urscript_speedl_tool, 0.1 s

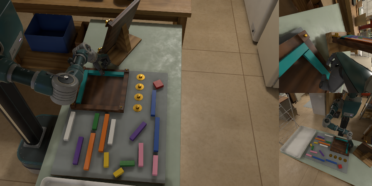R -190 1094 944, 45 85 -29, 14 25 96, 20, tips 17 24 107, 17 73 109, 6 44 68, -10 41 60, -22 40 54. Base. Camera 1144, 0 81 59, 100 1 0

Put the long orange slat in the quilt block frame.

speedl(in_tool([-0.032, -0.128, -0.001, 0.06, 0.28, 0.55]), a=5)
rq_move(205)
set_thumb([0.000, 0.000, 0.000])
set_index([0.000, -0.012, -0.002])
set_middle([0.000, -0.001, 0.013])
set_ring([0.000, -0.006, 0.024])
set_little([0.000, 0.000, 0.000])
set_base([0.000, 0.000, 0.00])
